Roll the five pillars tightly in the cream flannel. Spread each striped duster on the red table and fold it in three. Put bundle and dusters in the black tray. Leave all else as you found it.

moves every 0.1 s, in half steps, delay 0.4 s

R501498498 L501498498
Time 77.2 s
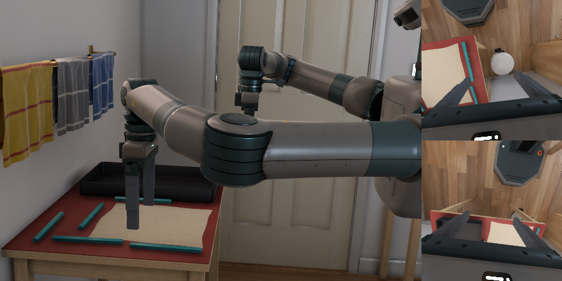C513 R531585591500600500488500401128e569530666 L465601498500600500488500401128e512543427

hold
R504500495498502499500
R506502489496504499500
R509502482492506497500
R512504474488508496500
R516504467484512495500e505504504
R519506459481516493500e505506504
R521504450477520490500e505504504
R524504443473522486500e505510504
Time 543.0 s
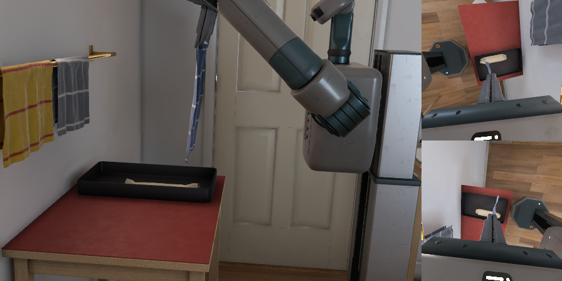C513 R496513658480598502597520489002e548479725 L492513620480598502403480512002e504470537

hold
hold
hold
hold
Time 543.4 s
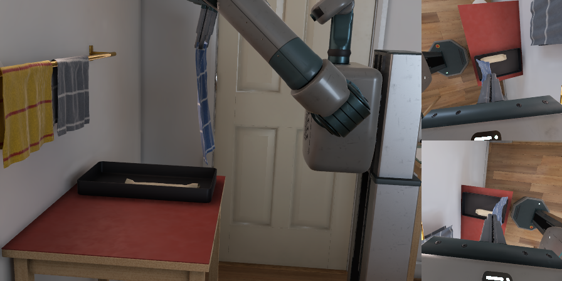C513 R496513658480598502597520489002e548479725 L492513620480598502403480512002e504470537

hold
hold
hold
hold
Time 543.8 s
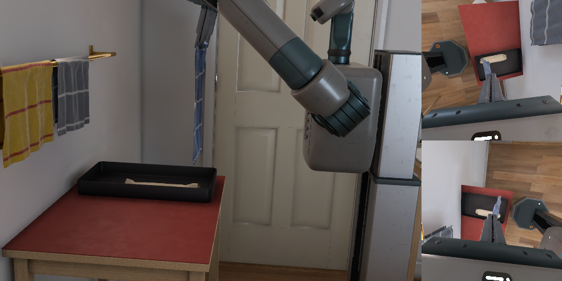C513 R496513658480598502597520489002e548479725 L492513620480598502403480512002e504470537

hold
hold
hold
hold
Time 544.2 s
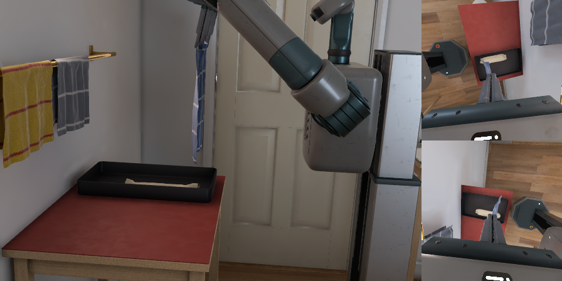C513 R496513658480598502597520489002e548479725 L492513620480598502403480512002e504470537

hold
hold
hold
hold
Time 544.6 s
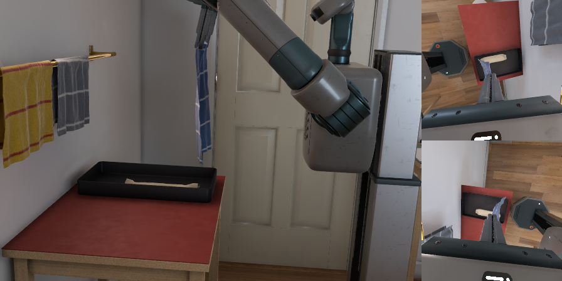C513 R496513658480598502597520489002e548479725 L492513620480598502403480512002e504470537

hold
hold
hold
hold
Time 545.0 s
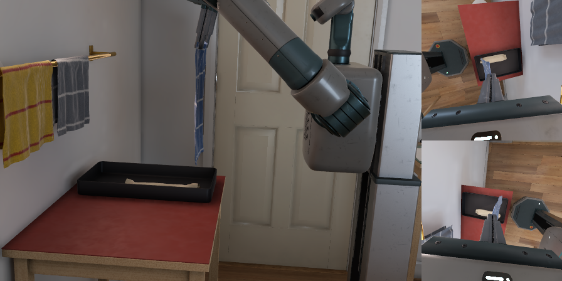C513 R496513658480598502597520489002e548479725 L492513620480598502403480512002e504470537

hold
hold
hold
hold
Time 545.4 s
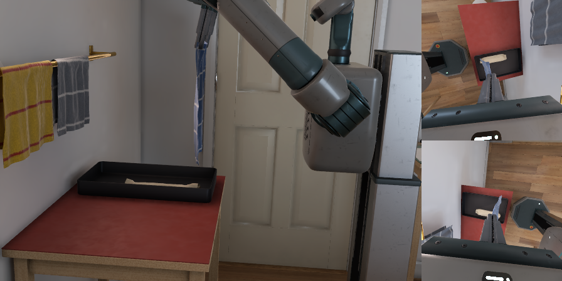C513 R496513658480598502597520489002e548479725 L492513620480598502403480512002e504470537

hold
hold
hold
hold
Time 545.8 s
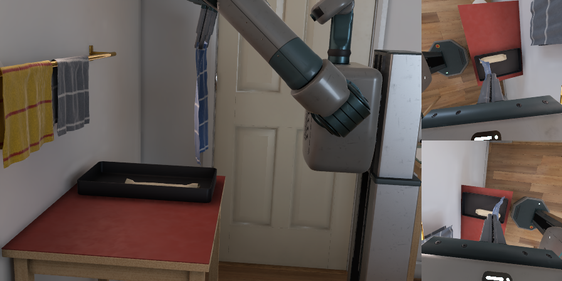C513 R496513658480598502597520489002e548479725 L492513620480598502403480512002e504470537

hold
hold
hold
hold
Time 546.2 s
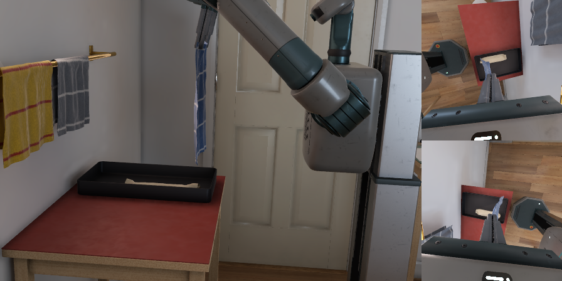C513 R496513658480598502597520489002e548479725 L492513620480598502403480512002e504470537

hold
hold
hold
hold
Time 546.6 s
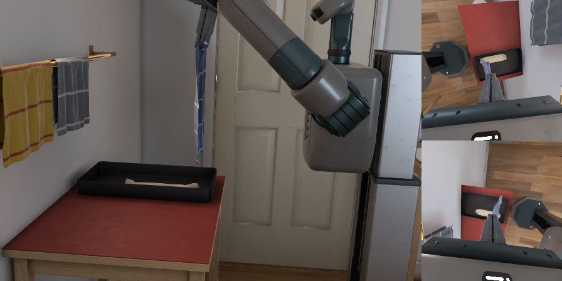C513 R496513658480598502597520489002e548479725 L492513620480598502403480512002e504470537

hold
hold
hold
hold
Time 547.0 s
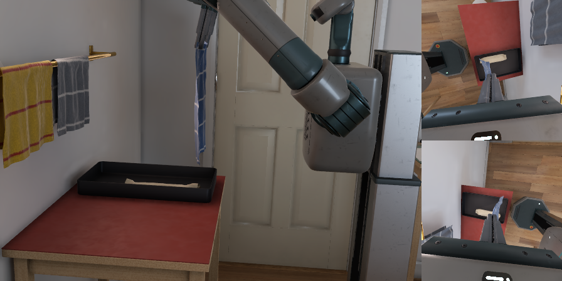C513 R496513658480598502597520489002e548479725 L492513620480598502403480512002e504470537

hold
hold
hold
hold
R505500486 L503500487
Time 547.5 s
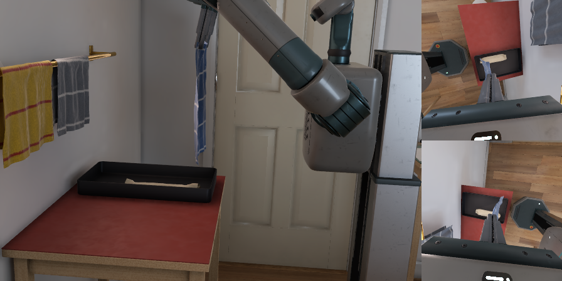C513 R496513658480598502597520489002e548479725 L492513620480598502403480512002e504470537

R508502473 L507502475
R511506456500500497500 L510504455500500497500e503496457
R514508440499500494500 L514508440499500494500e512490441
R516510427499500492500 L518510425499500492500e512494429
R520512419499500492500 L520512419499500492500e506506424
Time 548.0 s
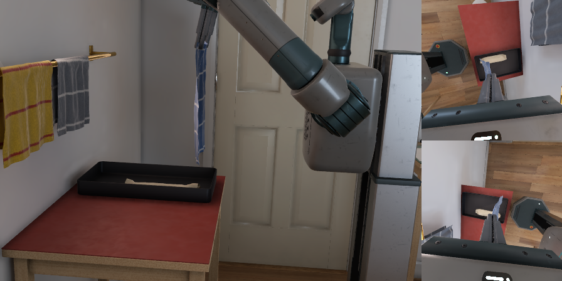C513 R497513657480598502597520489002e547479724 L492513619480598502403480512002e504471535

R520514415499500492500 L519516413499498492500e498516420
R520516412499500492500 L520516412499498492500e496520421
R520518412499500492500 L519518411499500492500e497524419
R520520409499500492500 L521518410497500490500e500526419
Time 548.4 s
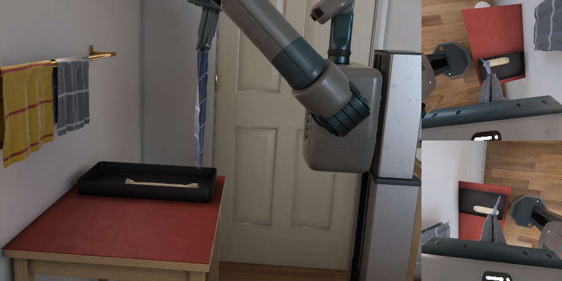C513 R498515648483599502598517489002e544477720 L494515609482598502402482512002e506469528

R521520410499500492500 L520520409497500490500e501530420
R521520408497500490500 L521520408497500490500e504532417
R522522406497500490500 L521522405499500489500e506536414
R523524402497500490500 L522524403499500489500
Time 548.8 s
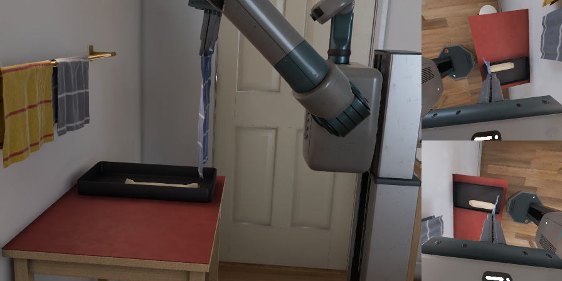C513 R502518632488599502599512489002e537472708 L497518593487599501402487512002e506473510

R521526400497500490500 L521526400499500489500
R521526400497500490500e464492419 L521526400499500489500
R521528405497500490500e468494420 L521528405497500490500
R520530412499500492500 L520530412497500490500
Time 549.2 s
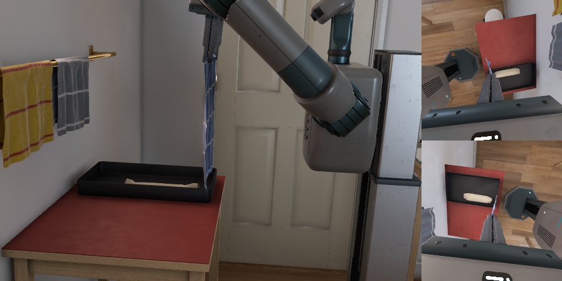C513 R504522618493600501599507489002e533470699 L500522580492600501401492512002e507476500

R520532422 L518532421
R517536432498500496500 L517534432
R514540443 L514538443
R512542451 L511540453e518534451
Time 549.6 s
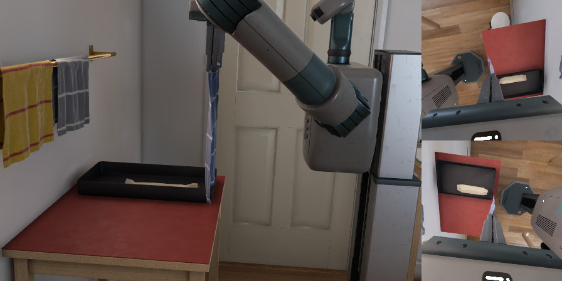C513 R508527600499600501599501489002e526467682 L503527562498600500401498512002e510485481

R509542462 L509542462498500499500
R509540469 L508540471
R506534479 L506534479
R505528486e491506485 L504526485
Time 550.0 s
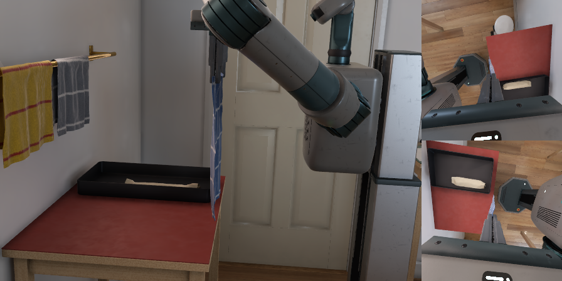C513 R509533590501600500599499489002e523468675 L505533552500600500401500512002e512491473

L503516492
R504508498
hold
hold
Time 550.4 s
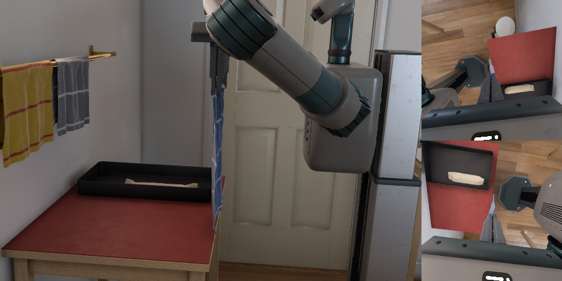C513 R510540585501600500599499489002e520470669 L505540546500600500401500512002e515496466

hold
hold
hold
R502498507 L504498505
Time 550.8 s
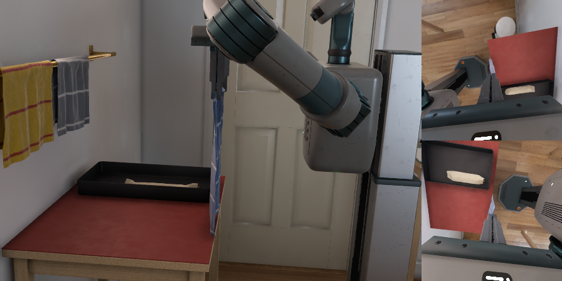C513 R510541584501600500599499489002e520470669 L506541546500600500401500512002e515497466

hold
L502498507
hold
hold
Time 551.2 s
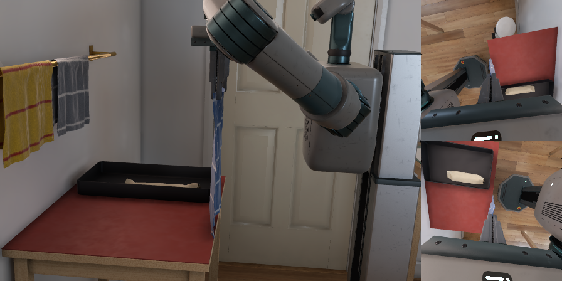C513 R510541584501600500599499489002e520470669 L506541546500600500401500512002e515497466

hold
hold
R500504503 L500504503
R496510505 L498510503
